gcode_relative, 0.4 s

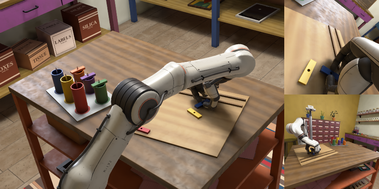R 741 -39 7, 3 6 -100, 39 92 7, 4, tips 24 47 154, 26 84 157, 9 61 105, -14 57 94, -30 56 84. Base. Camera -312 -599 902, 64 51 -57, 57 -82 -10

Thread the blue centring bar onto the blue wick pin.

G91 G1 X0.0 Y0.0 Z0.0 A0.0 B0.0 C0.0 S0.0
M100 (thumb) 0.9 7.9 -3.1
M100 (index) 0.9 -7.2 -2.4
M100 (middle) 0.2 -0.5 -7.1
M100 (ring) 0.1 -0.1 -5.6
M100 (little) 0.9 1.5 -5.2
